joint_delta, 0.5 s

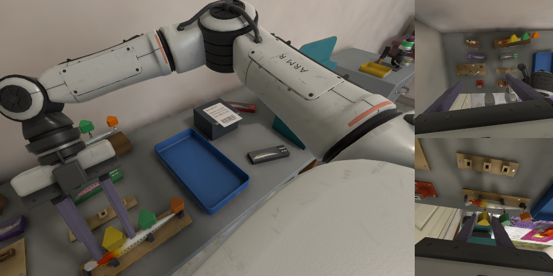R joints 102 16 -106 86 134 -89 71, 339 -28 932, -55 6 -84, -12 -99 0, 46. L joints 126 17 -101 59 -60 108 -137, 515 130 1164, 0 0 -100, 0 -100 0, 128. Torso joints 323. Base. Camera 130 -57 1298, 53 -51 -68, -69 -72 0

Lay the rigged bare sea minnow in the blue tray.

R500499500499500499500454 B500500500
